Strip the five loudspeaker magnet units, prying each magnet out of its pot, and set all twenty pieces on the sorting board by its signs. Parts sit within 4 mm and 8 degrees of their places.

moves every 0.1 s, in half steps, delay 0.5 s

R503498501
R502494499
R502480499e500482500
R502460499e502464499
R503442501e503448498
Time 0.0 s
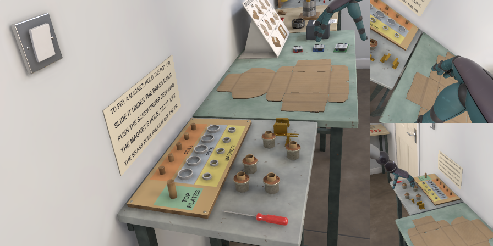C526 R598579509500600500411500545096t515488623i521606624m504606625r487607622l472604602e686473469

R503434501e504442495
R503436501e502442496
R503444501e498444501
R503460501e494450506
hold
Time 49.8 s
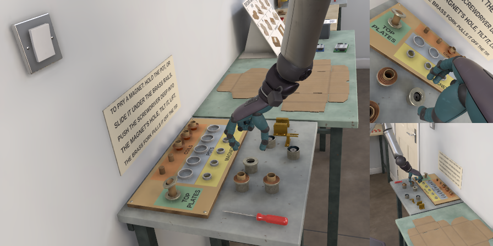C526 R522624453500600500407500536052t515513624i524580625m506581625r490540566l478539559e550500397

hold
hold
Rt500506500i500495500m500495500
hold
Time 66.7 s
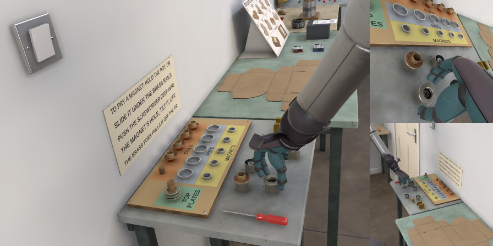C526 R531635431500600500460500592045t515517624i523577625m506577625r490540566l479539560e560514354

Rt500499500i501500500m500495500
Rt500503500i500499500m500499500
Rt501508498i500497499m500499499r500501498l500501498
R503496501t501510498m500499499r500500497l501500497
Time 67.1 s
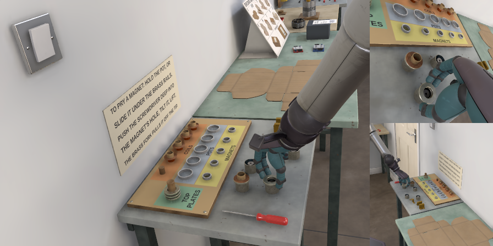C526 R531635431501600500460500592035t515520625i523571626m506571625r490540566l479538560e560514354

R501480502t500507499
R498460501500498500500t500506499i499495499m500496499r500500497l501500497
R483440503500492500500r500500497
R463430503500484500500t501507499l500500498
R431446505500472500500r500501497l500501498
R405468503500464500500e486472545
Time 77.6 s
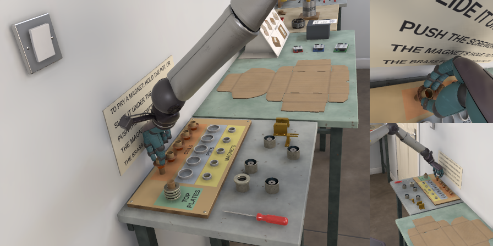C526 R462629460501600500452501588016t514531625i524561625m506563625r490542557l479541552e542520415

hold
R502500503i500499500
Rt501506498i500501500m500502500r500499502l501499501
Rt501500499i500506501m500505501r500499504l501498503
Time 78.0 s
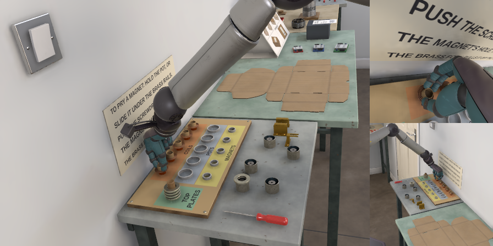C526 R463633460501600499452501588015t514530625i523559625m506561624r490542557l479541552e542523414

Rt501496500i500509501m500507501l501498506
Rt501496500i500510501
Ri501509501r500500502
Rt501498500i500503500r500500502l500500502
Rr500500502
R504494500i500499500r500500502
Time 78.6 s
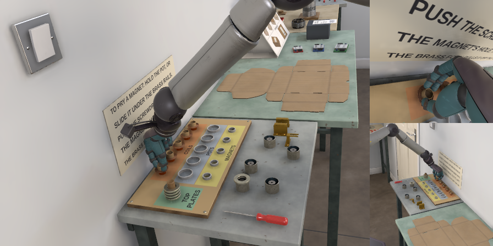C526 R462633460501600500452501588020t514528624i523562625m506565625r490541561l479539555e542523414

R504470500i500499500r500500502
R511446496500496500500t500494500i500505500m500506500
R538440483500486500500t499488500i500511500m500512500r500499501
R572454466500472500500r500499501
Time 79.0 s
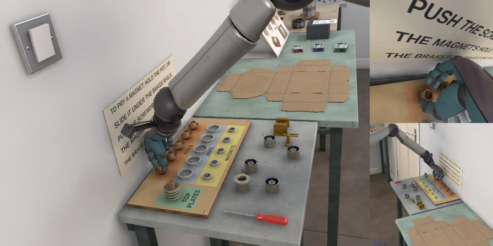C526 R463634460501600500452501588029t515525625i524569625m506568625r490541563l479539559e542524415

R602474453500462500500t500493500
R615488448500456500500t500498500
R621494445500454500500i500501500
R621498445500454500500
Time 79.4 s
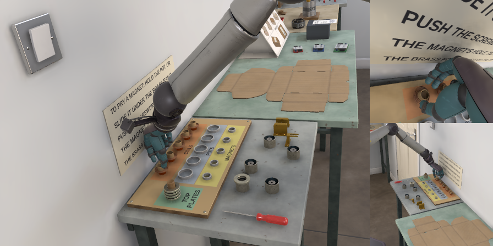C526 R464628459501600500450500587039t515520625i524574626m506574625r490541565l479539559e543517414

R622498444500456500500
R621498445498456501500e518510374
R619496446498456501500e519518388
R614496449498456501500
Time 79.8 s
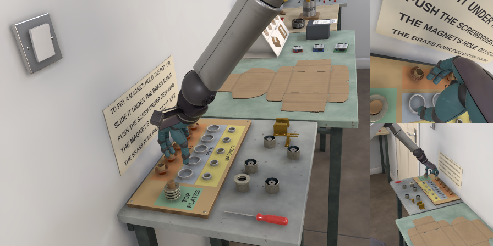C526 R480625451500600501432500573052t515513625i524580626m506580625r490540566l479539559e548504402

R599496455500462500500
R577496465500470500500
R547498478500482500500
R525498488
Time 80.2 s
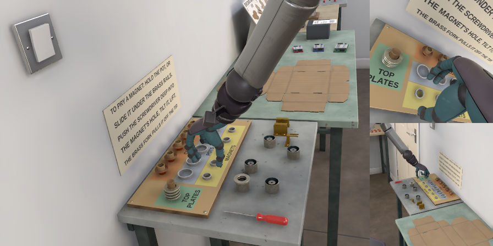C526 R499625442500600501416500554052t515513625i524580626m506580625r490540566l479539559e551504382

hold
hold
hold
R501526502e487532494
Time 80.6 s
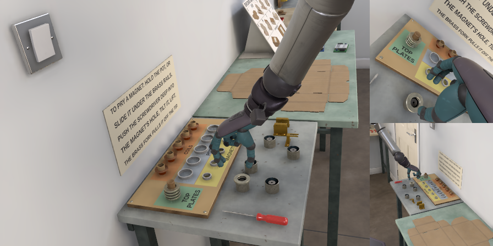C526 R513624436500600501407499538052t515513625i524580626m506580625r490540566l479539559e553506373

R499550503e477558492
R499564503e473572493
R501558502e478564494
R501538502
R503520501
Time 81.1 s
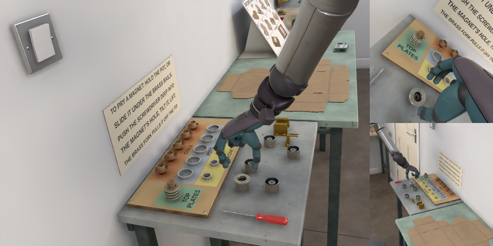C526 R514624435500600501407500536052t515513625i524580626m506580625r490540566l479539559e553506372

hold
Rt500505500i500495500m500495500
hold
Rt500505500i500495500m500495500
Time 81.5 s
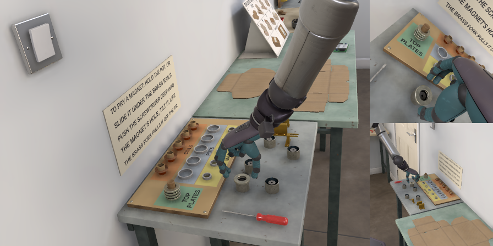C526 R513633436500600500407500536052t515513625i524580626m506580625r490540566l479539559e549517371

Rt500505500i500494500m500495500
R503498501i500494500m500495500
Rt500505500i500494500m500495500
Rt500500499i500494500m500495500
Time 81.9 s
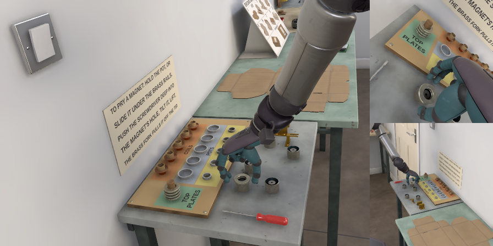C526 R513635436500600500407500536047t515515625i524578626m506578625r490540566l479539559e549518371

Ri500499500m500495500
Rt500502500i500498500m500499500
Rt501509499i500497499m500500499r500500499l500500499
Rt501512499i499496499m500499499r500500497l500500497
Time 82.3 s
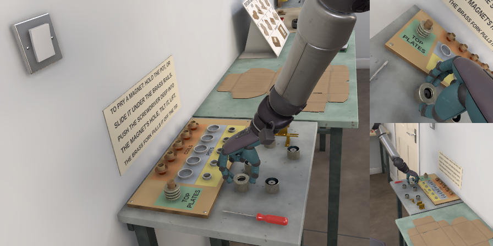C526 R513635436500600501407500536036t515520625i524571626m506572625r490540566l479539559e549518371

Rt501509499
R503496501i499495499m500497499r500500497
R503480501r500500497l501501498
R500460500l501501498
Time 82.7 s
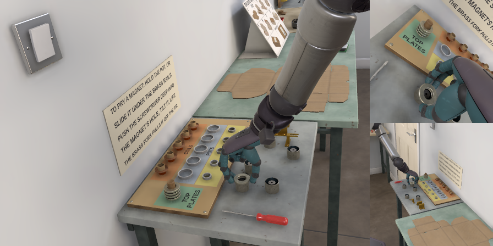C526 R513635436500600501407500536035t515519624i524569626m506569626r490540566l479539559e549518371

R484438500
R460428498t500507499r500501498l500501498e524426518
R426444496
R400466495
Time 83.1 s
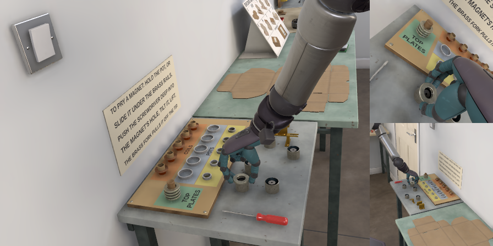C526 R513635436500600501407500536033t515521625i524570626m506570625r490540563l478539557e549517371

R380486492r500501499
R373494492e486490564
R373496492t501508499e482494577
R376498493t501509498m500496499r500501499l500500499e481496596
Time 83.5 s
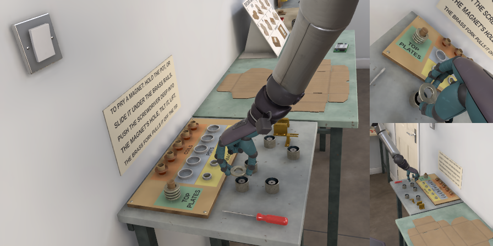C526 R510626435500600500407500536033t515521625i524570626m506569625r490541560l479541554e552507374

R390500494t501510498i499494498r500501498e483496611
R408504497l500501498e487498634
R439500498r499501498
R466496501i499494499
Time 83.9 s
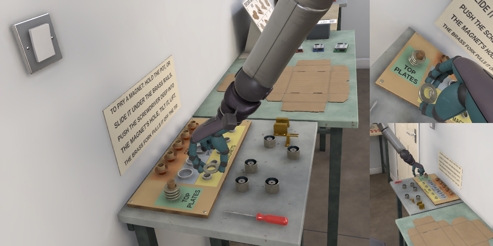C526 R491624434500600500407500536033t515521625i524570626m506569625r490541559l478541553e551504384

hold
hold
hold
hold
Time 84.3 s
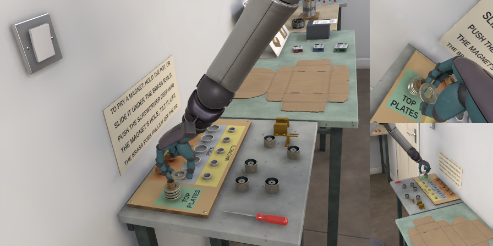C526 R474625433500600501407500536033t515521624i524569625m506569625r490542557l478541552e548503403

R506502499
R507504496
R507512496
R505516497
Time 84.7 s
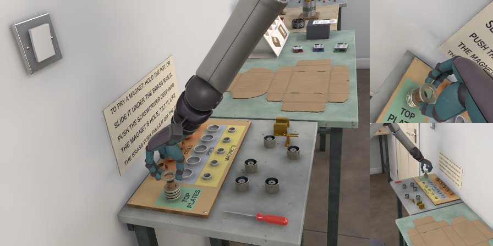C526 R470624433500600501407500537033t515521624i524569625m506569625r489543556l478542551e549503407

R504526500
R504530500
R503524501
R503512501
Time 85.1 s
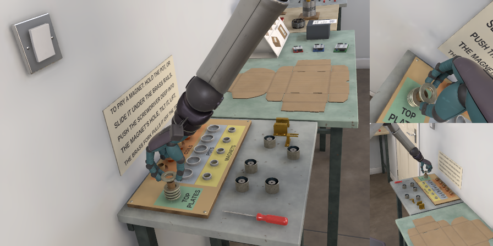C526 R471625432500600501407500536033t515521624i524569625m506569625r489543556l478542551e548503404

hold
hold
hold
Rt501505499i500497499m500498499
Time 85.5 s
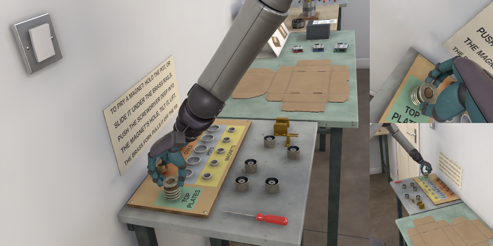C526 R471630432500600500407500536033t515521624i524569625m506569625r489543556l478542551e546508400

Rt500501500i500499500m500499500
Rt500498500i500502500m500502500
Rt500496500i500505500m500505500
Rt500494500i500508500m500508500r500499502l500499501
Rt500496500r500500504l501498505
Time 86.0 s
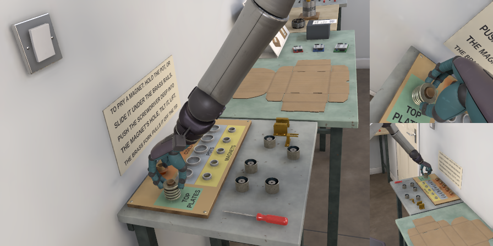C526 R471630432500600501407500536033t515521624i524570625m506569625r489543556l478542551e546509399

Rt500499500i500503500r500498506l500499503
Rr500499503l501499505
R506486499500496500500t500507500i500495500m501495500r500498506l501499505
R513462495500490500500
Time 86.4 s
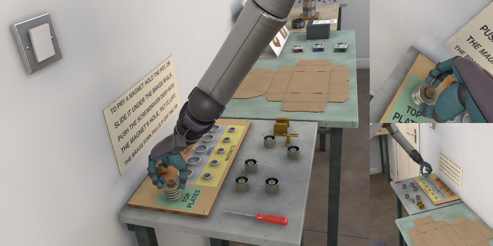C526 R471630432500600501407500536042t515517624i524574625m506574625r490543557l478542551e546509399

R525452488500480500500i500494500m500495500
R540460482500468500500t500505500i500494500m500495500
R553478476500458500500t501502500i500498500m500499500
R558492472500452500500t501507499i499497499m500496499r500500498l500500498
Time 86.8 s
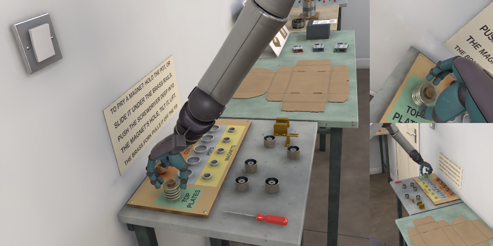C526 R471630432500600501407500536045t515517624i524577626m506577625r490541562l478540557e546508399

R562498471500450500500t500502500m500499500r501500500l500500499e507494475
R562500471500450500500t500505499i499496499m500497499r500500499l500500499e505494488
R562500471500448500500t500501500i500500501m500500501r500500501l500500501e504494495
R560500472498450501500t500499500m500499500e504492502
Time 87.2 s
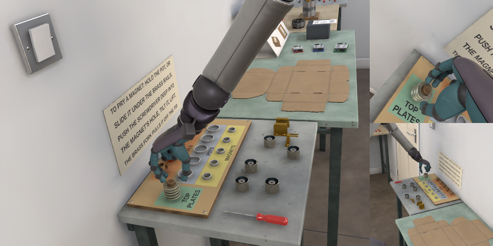C526 R476624430500600501402500522031t515524625i524569626m506570625r490540566l479539560e549502398

R559502471497448499500
R562502471499450498500
R562502471499450498500
R562500471500450500500
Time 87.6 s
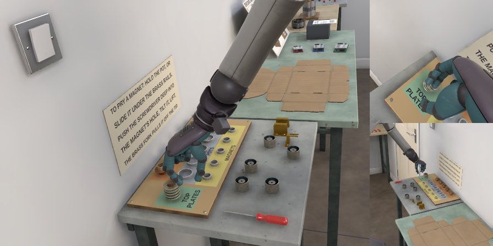C526 R485624425500600501400500494024t515528624i523567625m506568625r490540565l478539559e550500395

R561500470500450500500
R559500471500448500500t500499500
R559500471499448498500
R559500471499448498500
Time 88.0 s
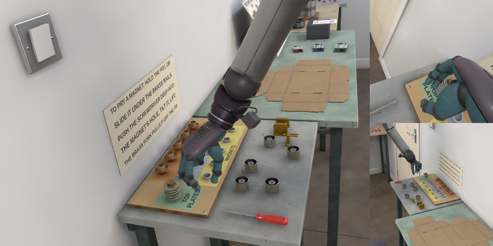C526 R495624420500600501406500467027t515526624i523568626m506568625r490540566l478539559e551499396

R561502470499450498500e498502497
R562502471499450498500e499502494
R561502470500450500500e498504492
R560500472500450500500e500502493
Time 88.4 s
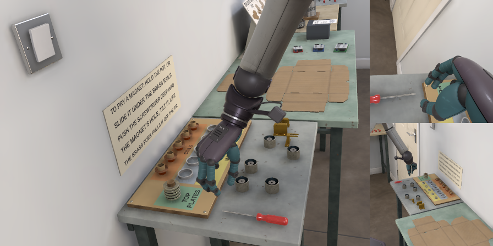C526 R503624416499600501417500444027t515526624i523568626m506568625r490540566l478539559e551498397

R554510474500454500500
R542526481499464498500
R530534488499476498500
R516528496
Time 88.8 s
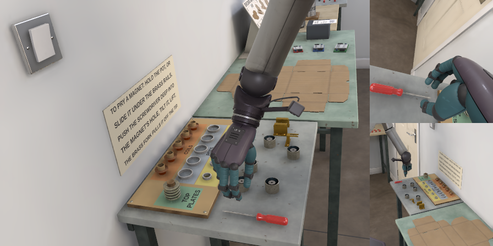C526 R513625411500600501439500421028t515525624i523568626m506568625r490540566l478539559e552498396

hold
hold
hold
R502498499
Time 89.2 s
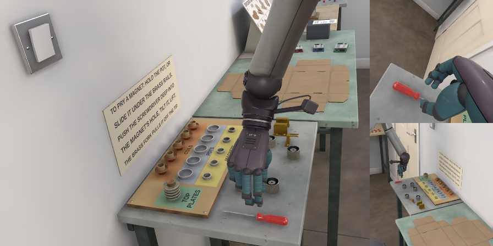C526 R520627407500600501456501410028t515525624i523568626m506568625r490540566l478539559e551499395

hold
hold
R501522497498498501500
R498544497
R498556497
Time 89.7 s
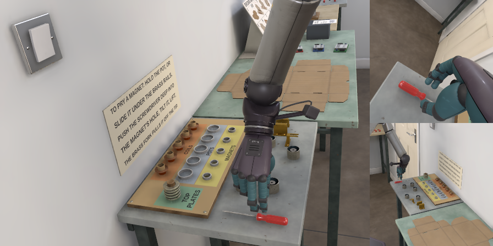C526 R521630407500600501459501409028t515525624i523568626m506568625r490540566l478539559e550501396

R497550499501498502500
R502540499
R503534501
R503522501
hold
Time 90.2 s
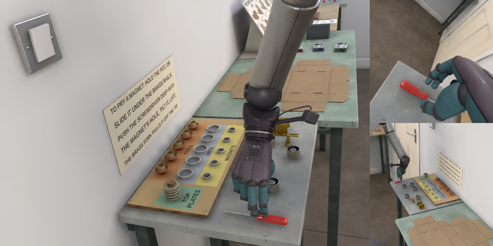C526 R521635406500600500460500408028t515525624i523568626m506568625r490540566l478539559e547506397

hold
hold
R505508504i501501500
R505506504t500504500i500495500m500496500
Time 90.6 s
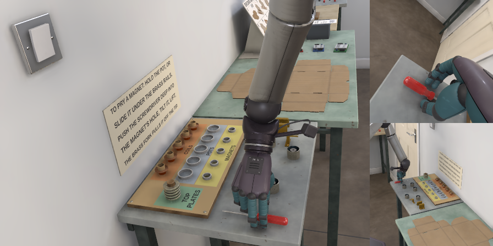C526 R520640405499600500461500408028t515525624i523568625m506568625r490540566l478539559e545510398

R505504504
Ri500495500m500496500
Rt500504500i500494499m500496500
Ri500493499m500496500
Rt500503500m500496500
Rt500502500i500496500m500495500
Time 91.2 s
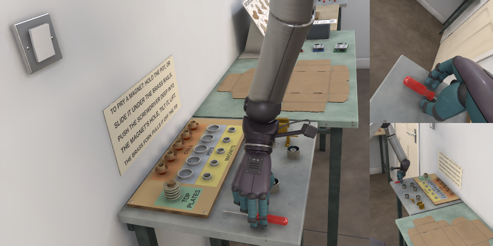C526 R520640405499600500461500408026t515526624i524567626m506566625r490540566l478539559e545510398

Rt500499500i499500500m500499500
Rt500504499i499499499m500499499r500500498l501500499
Rt500506498i499499499r500500497l501500497
R504502502t501507499i500497500m500497499
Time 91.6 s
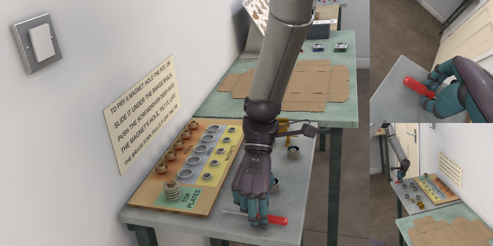C526 R520640406499600500460500408016t515531624i524561625m506562625r490540566l478539559e545510398

R503488501i500497500r500500497
R503472501r500500497l501500498
R504446500
R506424506500502500500t500507498i499496499m499496499r500500497l500501498
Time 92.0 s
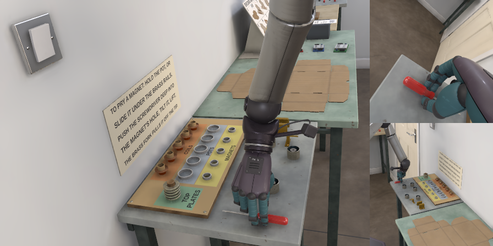C526 R520640406499600500461500408015t515531624i523561625m506561625r490540565l479539559e545510398

R513418527500514500500
R523426552500526500500r500501498l500501498
R532448576500538500500e521460529
R535470590500546500500e511478540
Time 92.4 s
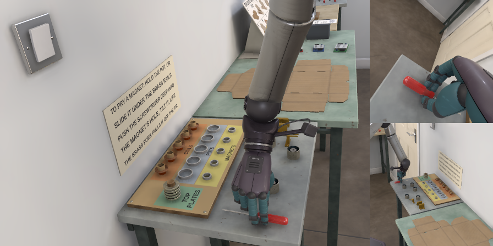C526 R520638406500600500461500408014t515532624i524561625m507560625r490540561l479539556e547507397

R539486597500548500500i500496499r500501499l500501499e504490548
R539492600500550500500e503496554
R540492599500550500500e506496554
R540492599500550500500r499501499e506500554
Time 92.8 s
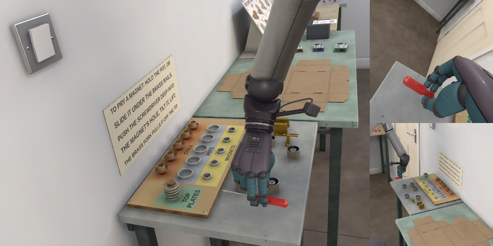C526 R522626410499600501453500412013t515532624i523560625m506560625r490540559l479540554e552497399

R540492599500550500500e506500554
R540494599500550500500e506502554
R540494599500550500500e506504554
R540494599500550500500e506504552
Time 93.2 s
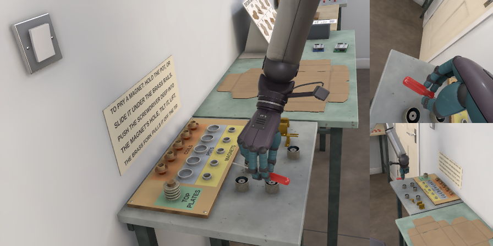C526 R528623426500600501432500427013t515531624i524560626m506560625r490541558l478541553e553495407

R540492599500550500500e508504551
R540492599500550500500e510504550
R540494599501550502500e510508550
R540494599501550502500
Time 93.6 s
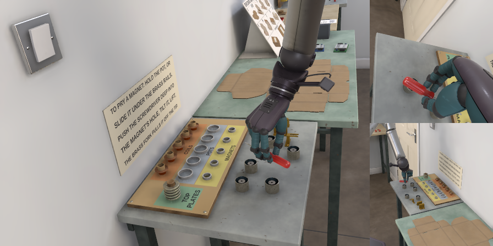C526 R534622441500600500414500449013t515531624i524560626m506560625r490542557l478542552e554495416

R539494597500548500500
R539492600502548499500
R538492598500550500500
R538492598500550500500
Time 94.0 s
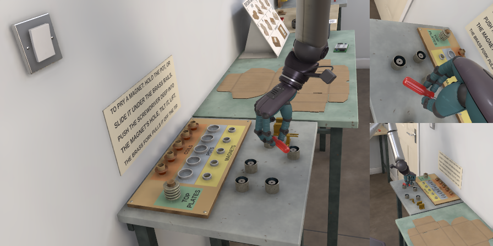C526 R540621457500600500403500475013t515531624i524560626m506560625r490542557l478542552e555496424

R537494594500548500500
R536494588502544499500e508510530
R529494571503536501500
R522496550503526501500
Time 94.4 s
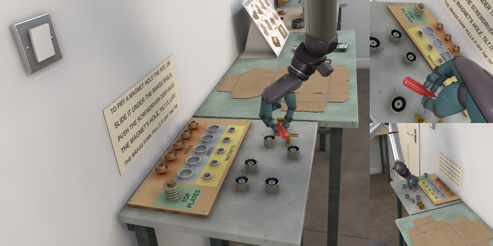C526 R546620473500600500400500501013t515531624i524560626m506560625r490542557l478542552e557497431

R513496527
R507498512500506500500
hold
hold
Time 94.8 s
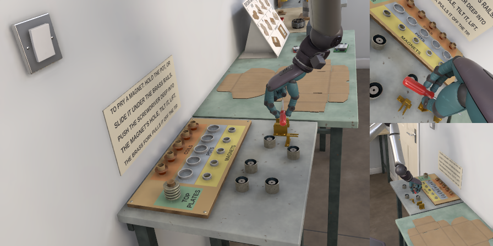C526 R552620488500600500404500528013t515531624i524560626m506560625r490542557l478542552e559498437

hold
R511516487t499507499
R519536473
R527558462
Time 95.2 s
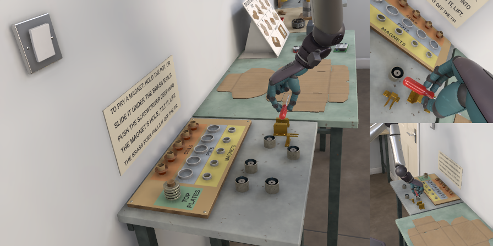C526 R554619493500600501407500536013t515531624i524560626m506560625r490542557l478542552e559498438

R527568462t500506498i500498499r500500501
R519562473t501506498
R512552484e482548513
R506538494e485540511
